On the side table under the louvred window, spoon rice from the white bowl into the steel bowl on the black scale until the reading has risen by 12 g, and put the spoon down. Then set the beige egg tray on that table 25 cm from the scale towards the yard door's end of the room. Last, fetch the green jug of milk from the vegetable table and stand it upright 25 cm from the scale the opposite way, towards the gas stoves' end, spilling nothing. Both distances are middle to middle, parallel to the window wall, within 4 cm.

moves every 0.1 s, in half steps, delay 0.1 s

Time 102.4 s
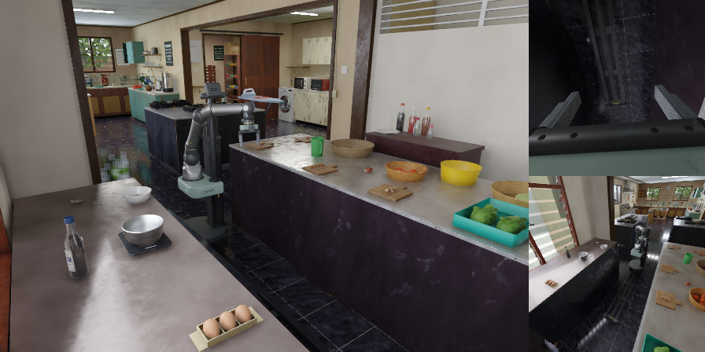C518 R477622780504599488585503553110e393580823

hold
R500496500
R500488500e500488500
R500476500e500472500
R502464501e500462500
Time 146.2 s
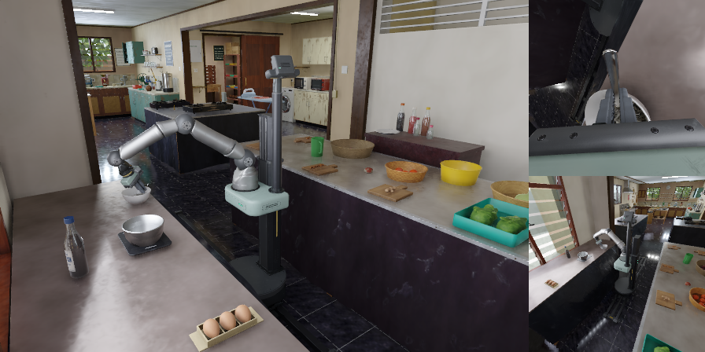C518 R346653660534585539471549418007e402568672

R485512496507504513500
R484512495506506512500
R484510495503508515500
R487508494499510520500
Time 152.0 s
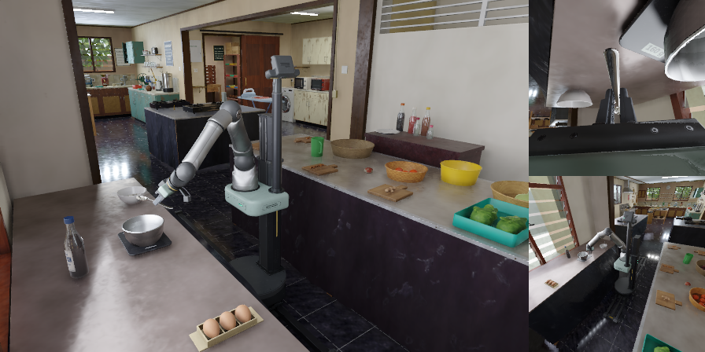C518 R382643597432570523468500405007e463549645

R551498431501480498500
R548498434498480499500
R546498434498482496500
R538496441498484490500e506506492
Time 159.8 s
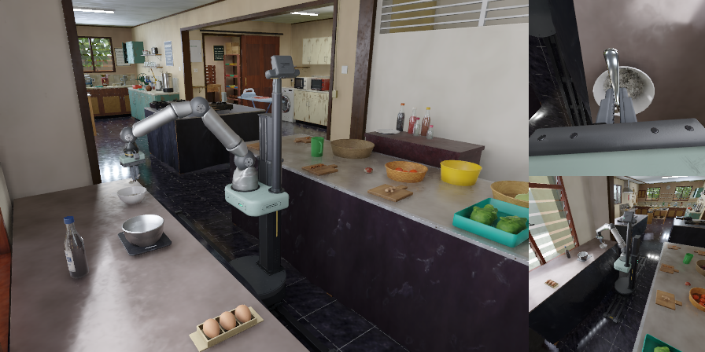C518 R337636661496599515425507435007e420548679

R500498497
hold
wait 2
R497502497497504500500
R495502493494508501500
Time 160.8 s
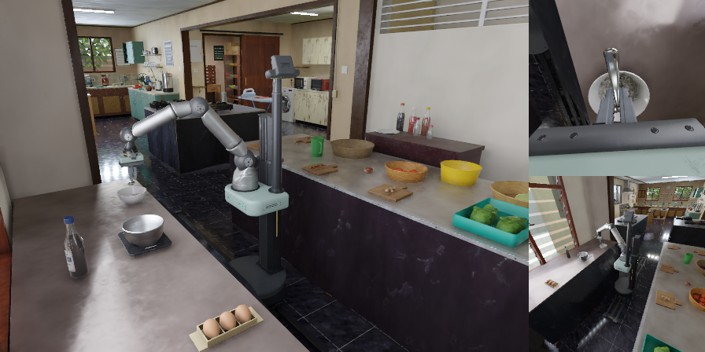C518 R335637657495600505417498445007e420548680

R487506482477526507500
R487506484477526507500
R486508486475526506500
R487508484475526506500
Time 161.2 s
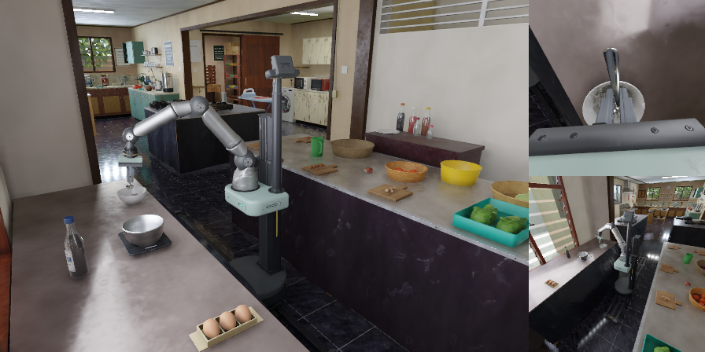C518 R332638653489599488408485464007e420547683

R489508486477526507500
R489506488478526508500
R491508492479524506500
R494512495484520507500
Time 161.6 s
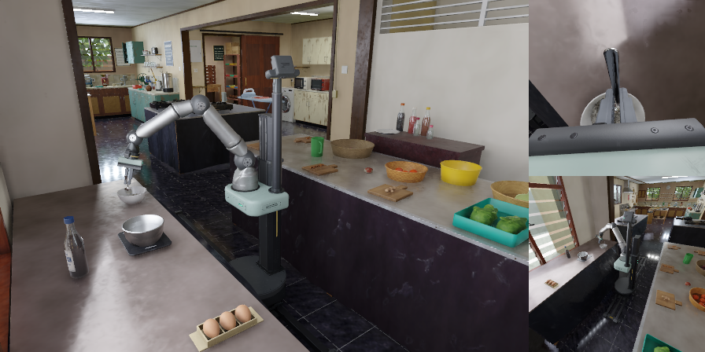C518 R329640651480594474404476487007e420546686

R496518499490518510500
R497520500494514508500
R497522503497512507500
R499522504500512510500
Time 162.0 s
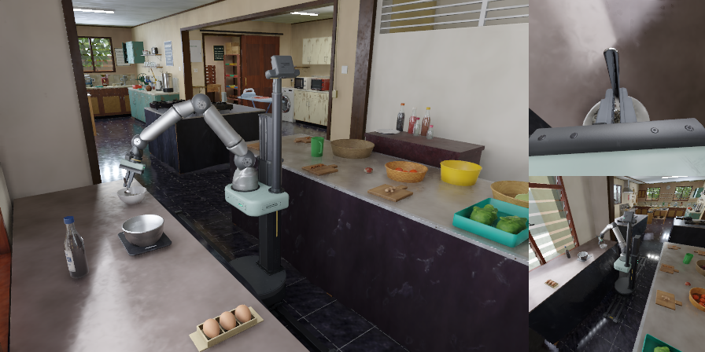C518 R328644650471591470405470501007e421545687

R499522504500512510500
R499520504501512508500
R499520507504510511500
R502518507507510513500
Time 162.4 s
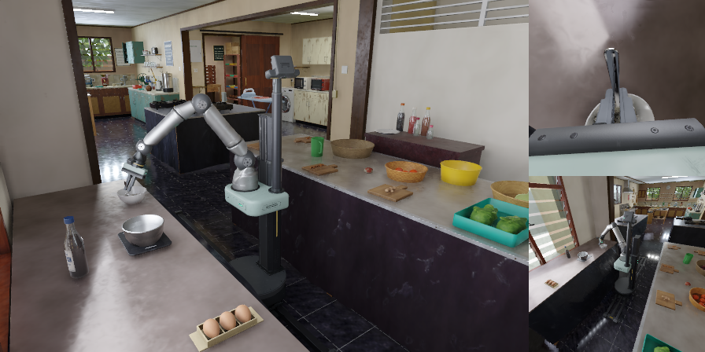C518 R328649652461588474408462509007e422545686

R504516508510508513500
R505516509513506513500
R508516512515504510500
R508514512515502507500
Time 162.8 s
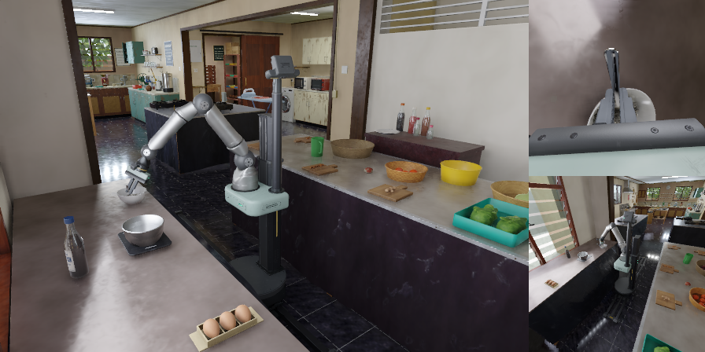C518 R329653653452586483413453510007e425544681

R508512512516500505500
R511512514516496503500
R513510513516494500500
R510508513517492495500
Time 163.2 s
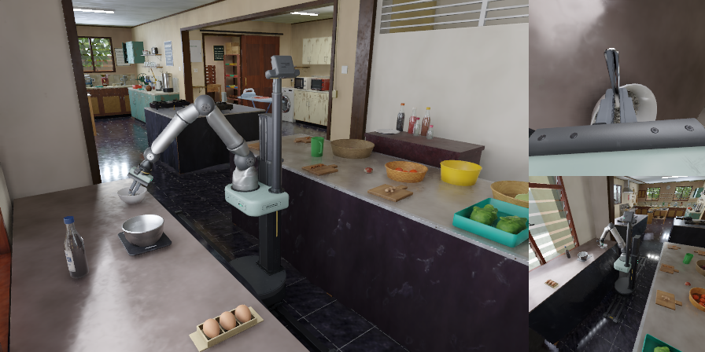C518 R331655656449586493414449503007e428545673

R511508509520488488500
R511508509521484484500
R511508509521482481500e494510482
R511506509522482479500
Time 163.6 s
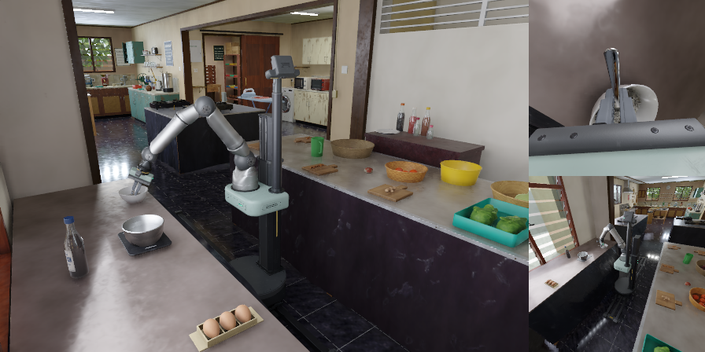C518 R333656658457590501410458487007e429546669

R509506505523482478500
R506504502522482476500
R504502501522482476500
R503498503520482478500
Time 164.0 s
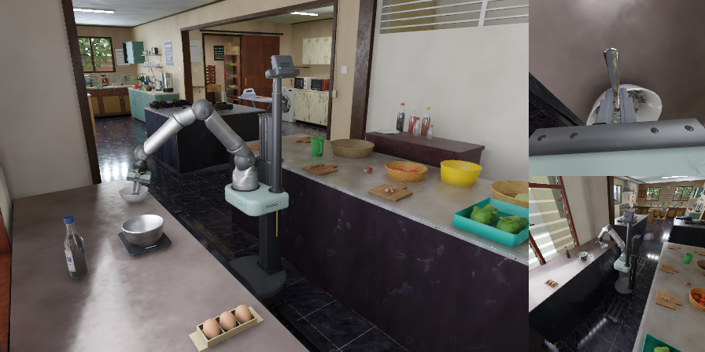C518 R335657660472595511408477469007e426550665

R503496503522484479500
R500496503524488483500
R498498499523492490500
R497498497523494500500
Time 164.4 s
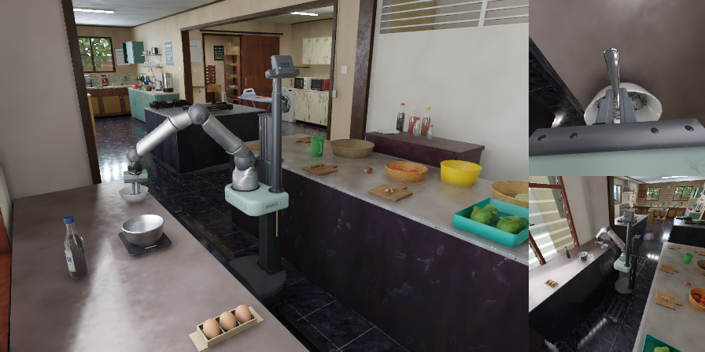C518 R335656660484595525410497457007e422554662

R495496496523496506500
R494496495525498510500
R495494493526500513500
R496494492527500514500
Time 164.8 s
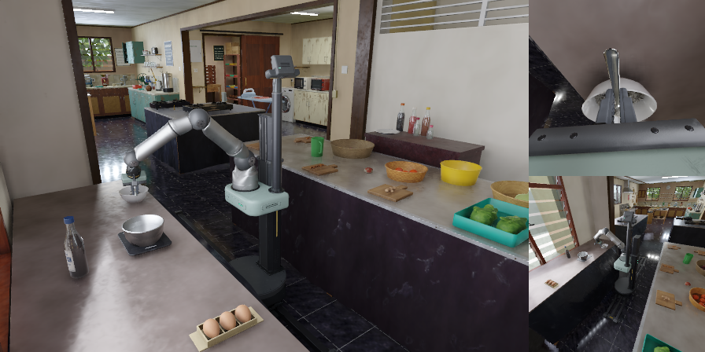C518 R334656659479588542411501455007e423559653

R495492491529500515500
R495492491529500515500
R496490492527500514500e524540448
R495492493524500514500
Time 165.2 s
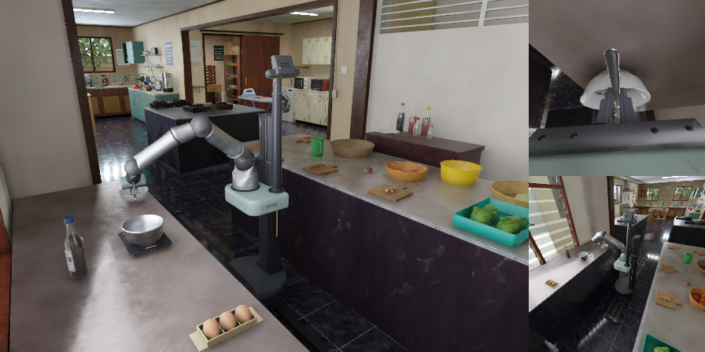C518 R333654657470575560411500455007e428566642

R495494496520500511500
R498496499512500507500
hold
hold
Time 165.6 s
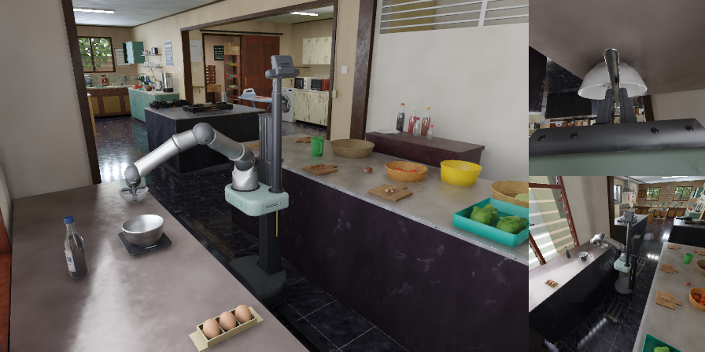C518 R333653657465564568411500455007e431573635

hold
R498500499
hold
hold
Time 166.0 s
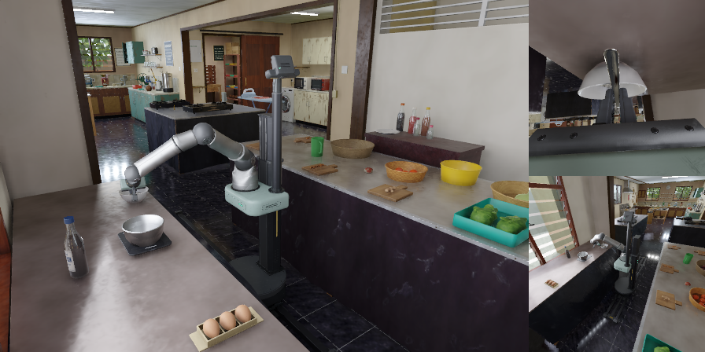C518 R333652656465565568411500455007e431573635

R505498497500498500500
R512494492500496500500
R521488484498494499500
R527484476497490497500
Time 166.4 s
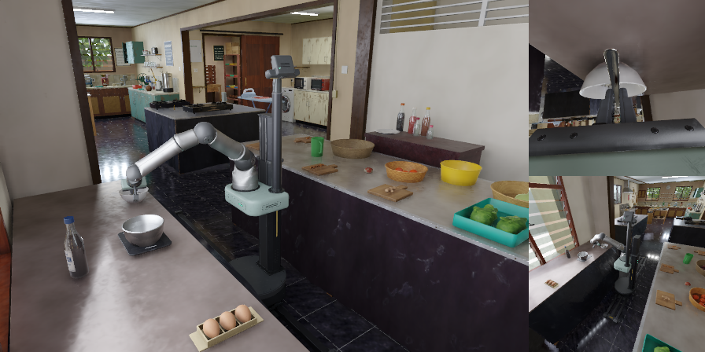C518 R334652655464565567412500453007e433572634

R539480465497486497500
R548476456497484497500
R553476447497482497500
R555480442498480496500
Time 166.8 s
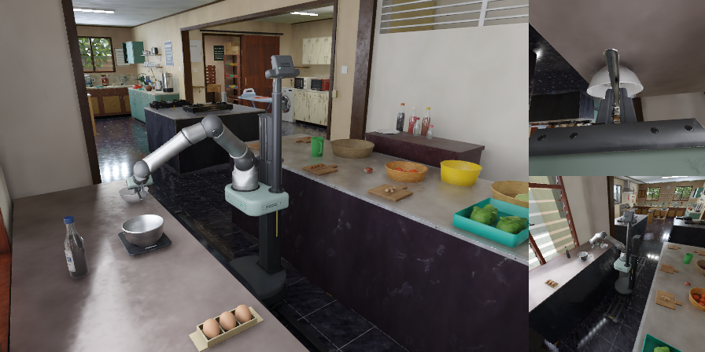C518 R343647646458567561418500443007e441564636

R560486435500480497500
R560490432498478499500e558482501
R559494430498476499500
R557496426500476500500
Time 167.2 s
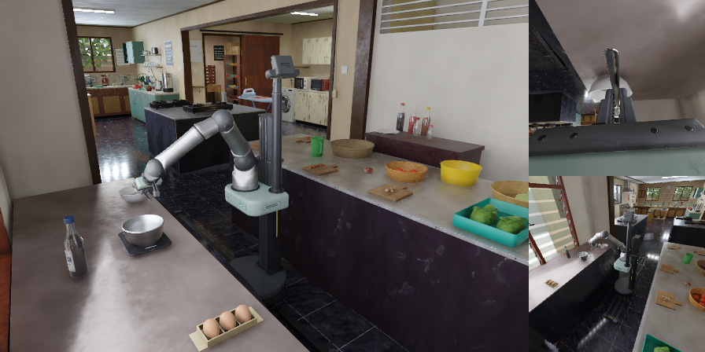C518 R356644632450569552428500430007e454558637

R557500426500478500500
R557500426498476499500
R558498428498476499500
R558498428500476500500
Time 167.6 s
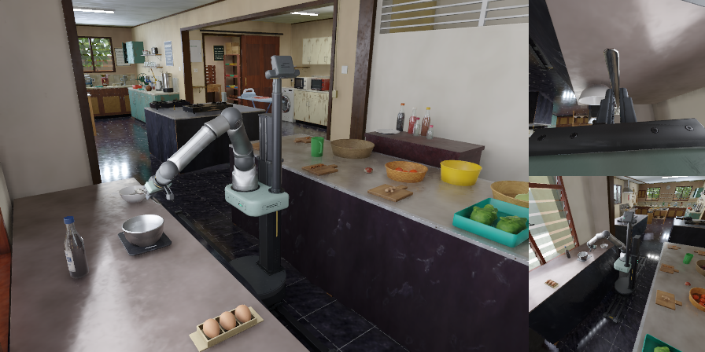C518 R369644615441569542442500418007e464556637

R555498429501476498500e537498499
R553498427500476497500e534498499
R552498429498476499500
R551498431500476500500
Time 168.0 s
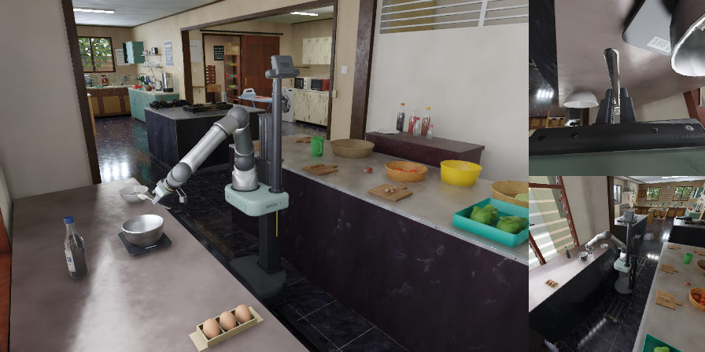C518 R381643599435570530458501409007e471555637

R551498431500476500500
R551498431498476499500
R550496432498476499500
R544496436498478496500
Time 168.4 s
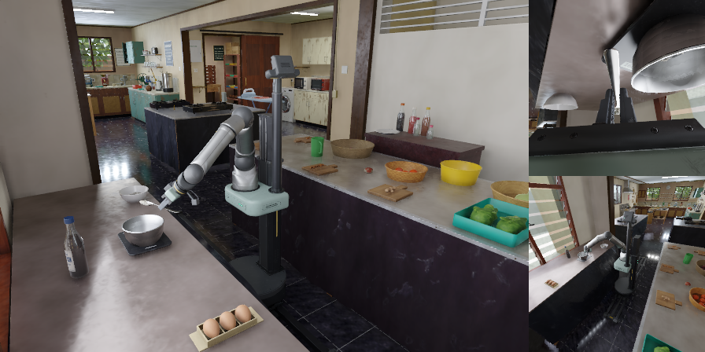C518 R392643583431570517476500403007e476555637

R538498441498480490500
R530496450499482486500
R522494456498484480500
R513492464499488473500
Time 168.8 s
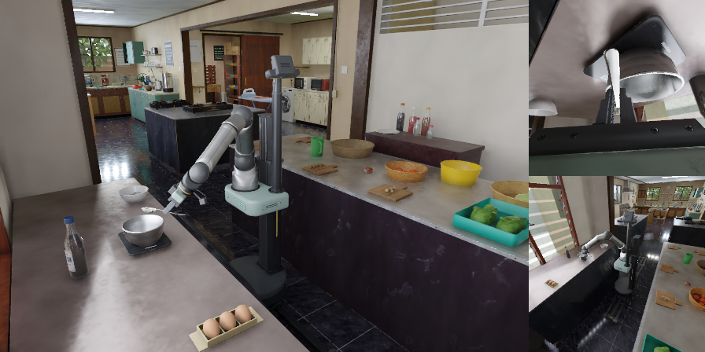C518 R400642571435576507490501400007e476555637

R505492471500490469500
R502490476498492468500
R499490479496494466500
R495490481495494465500
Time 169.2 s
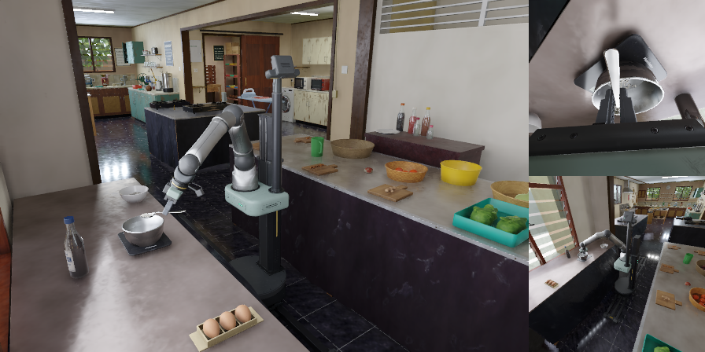C518 R401640565455589501498500400007e465553639

R490490484495498465500e449508503
R489490488494502467500
R488492493490504468500
R483492496488508467500
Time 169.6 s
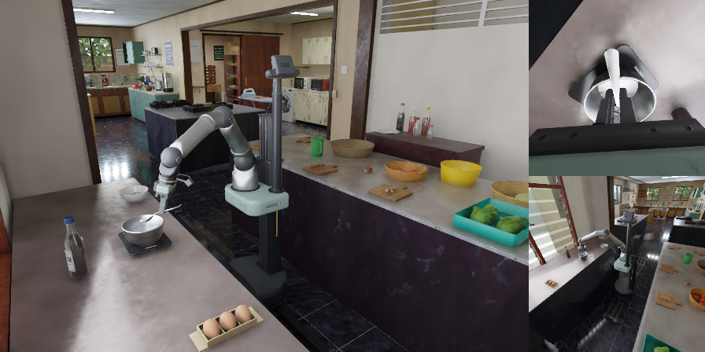C518 R399638561480598496498496400007e454555640

R481490498487510469500
R483492496485512470500
R484490497486516473500
R484492497484518475500
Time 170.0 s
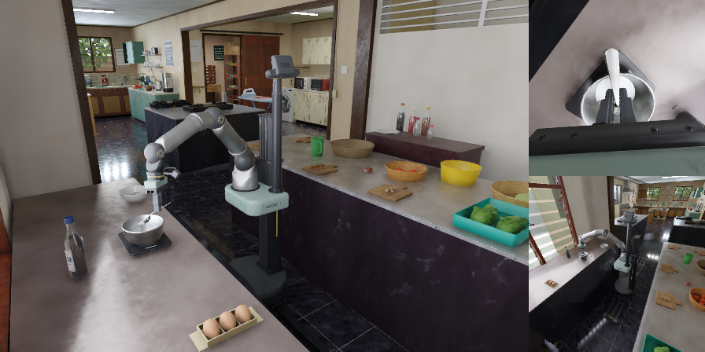C518 R395636561502599486487486402007e442556643

R486494499483520476500
R486494499484522479500
R484492497484522479500
R484492497484522479500
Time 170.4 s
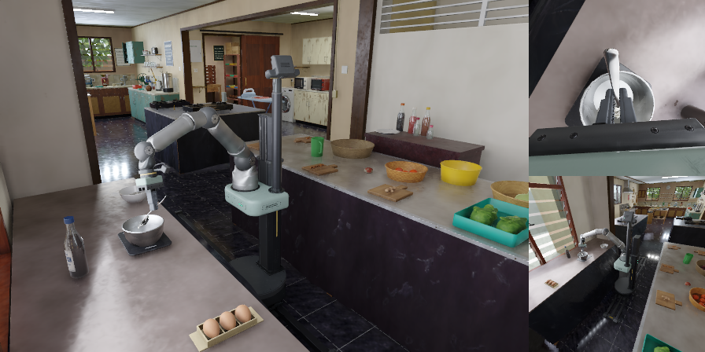C518 R392634560516595472469478407007e435557647

R483494499484524479500
R486494499485526480500
R486494499487526482500
R486496499488526480500
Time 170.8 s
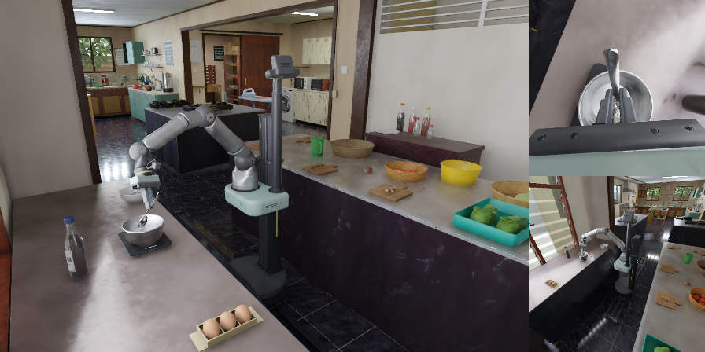C518 R388633560523588458449474418007e430556652

R483496499489528481500
R486496499488528483500
R488494498490528484500
R487496500491526485500
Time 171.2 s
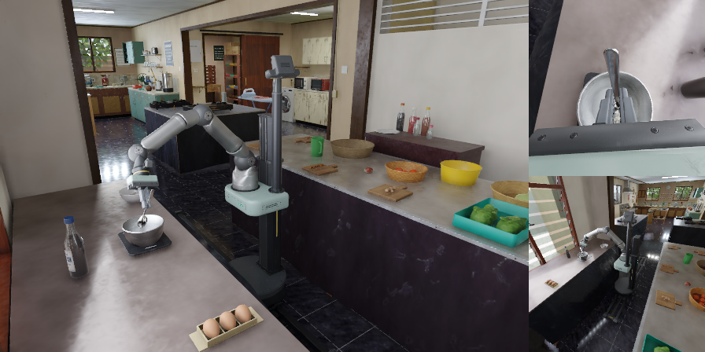C518 R385632560525580445429476434007e427555656

R487498500493520487500
R489498501493516489500
R494500501496512492500
R497498500498508496500
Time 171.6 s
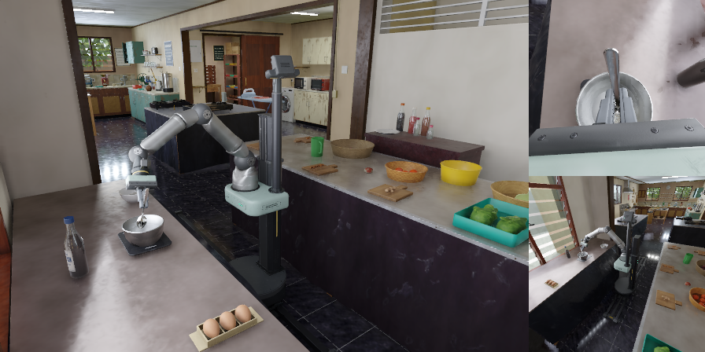C518 R383631560523574437418480446007e426554659

hold
hold
hold
R503498500500496503500
R508494499502492507500e512498492
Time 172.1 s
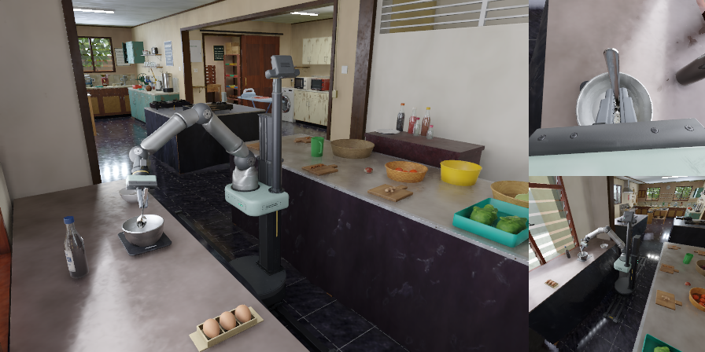C518 R382631560522574436417480448007e426553659

R514488499507486513500
R520484498511478519500
R524482499514470524500
R527480501516466528500
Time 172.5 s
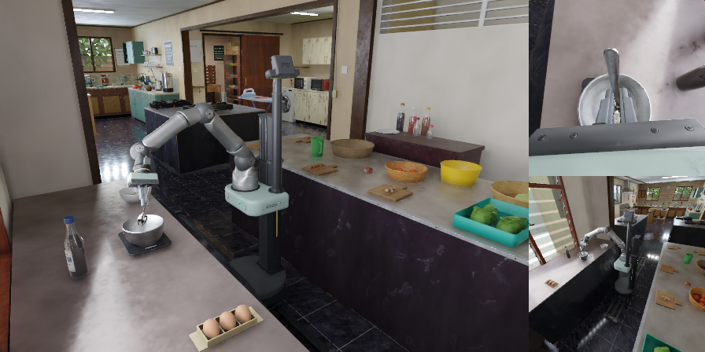C518 R385629559522579442425476439007e429553657

R529478505518464532500
R526480513519464531500
R516484528520470529500
R504488542521476528500
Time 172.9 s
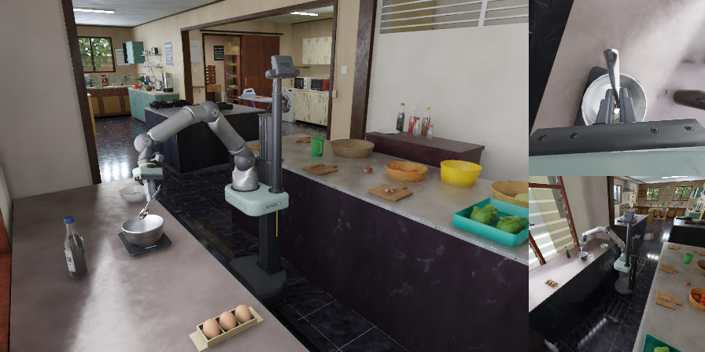C518 R391624561516590459451471418007e436551655

R492492561522482523500
R482498573525488520500
R473500584525496517500
R468504587521502515500
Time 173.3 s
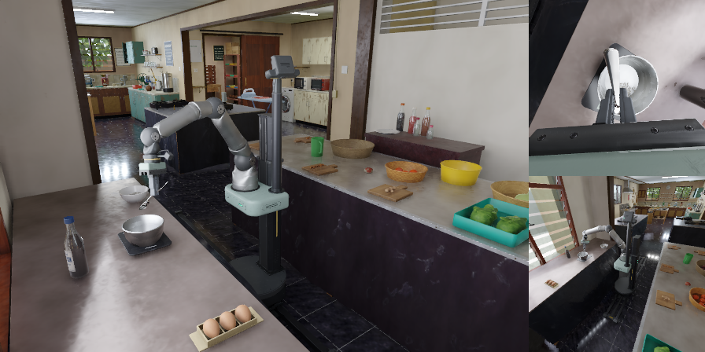C518 R390623573503597477468479408007e442546657

R461506589520504511500
R457506589517508508500e509486520
R451508589512514507500e505488519
R447508588509516505500e498490522
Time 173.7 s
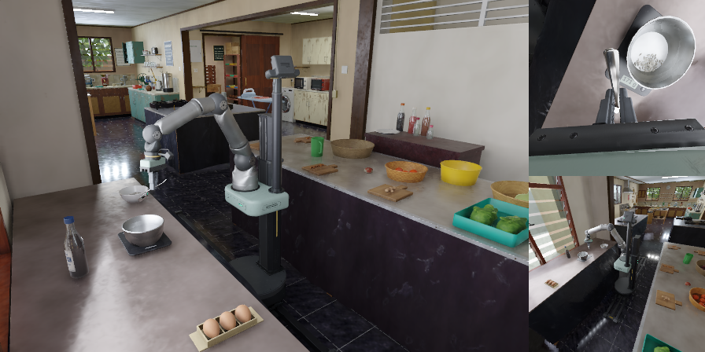C518 R382624593494599491466490406007e445542663

R444508588509518502500
R442508587507518501500
R442510587506518502500
R442510587507518503500
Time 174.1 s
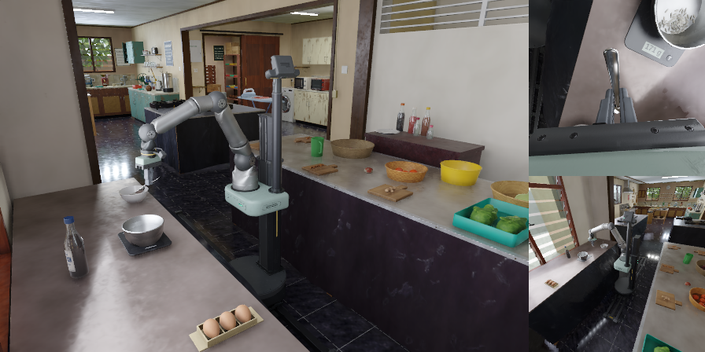C518 R370626613492600499455495411007e443540667

R442510587507518503500
R442510587506518502500
R444512586507516501500
R447512581507516501500
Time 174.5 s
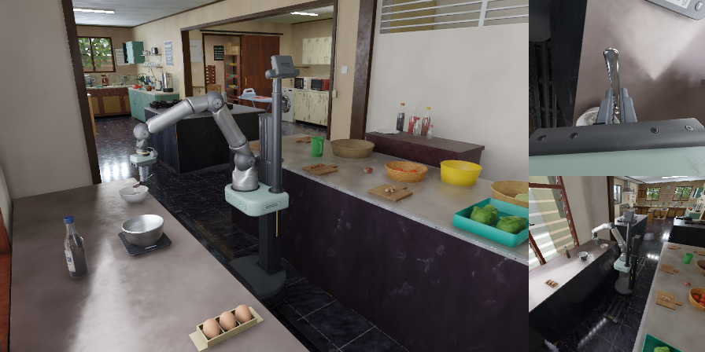C518 R358628633490599505443498418007e439541671

R451514576506514499500e474510500
R455516574506512499500
R459520567507512498500
R464518564505512497500
